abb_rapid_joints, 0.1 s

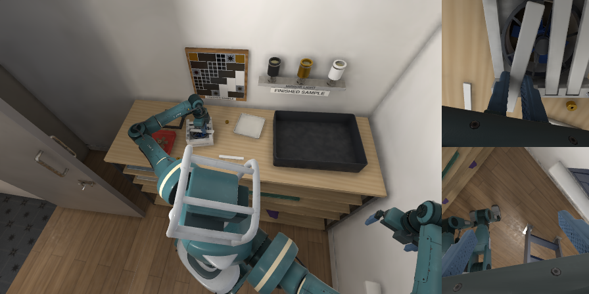R joints -2 115 17 100 118 -99 16, 362 -441 283, 0 0 -100, 0 -100 0, 110. L joints 56 85 -52 106 -86 93 -41, 381 435 101, 0 -10 -99, 87 49 -5, 17. Torso joints 380. Base. Camera -67 -175 1055, 37 41 -84, 66 -75 -7
T_ROB_R: MoveAbsJ [-2.0,115.4,17.4,99.5,117.9,-99.3,16.3], vmax, fine, tool0;
T_ROB_R: g_MoveTo 110.0;
T_ROB_L: MoveAbsJ [56.3,85.3,-52.1,105.5,-85.7,92.6,-40.7], vmax, fine, tool0;
T_ROB_L: g_MoveTo 16.8;
Set_torso [380.5];
Set_base [0.0,0.0,0.0];

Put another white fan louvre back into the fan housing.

T_ROB_L: MoveAbsJ [57.2,84.3,-51.8,106.3,-90.6,95.8,-30.7], vmax, fine, tool0;
T_ROB_L: g_MoveTo 0.0;
Set_base [-0.1,0.2,0.0];
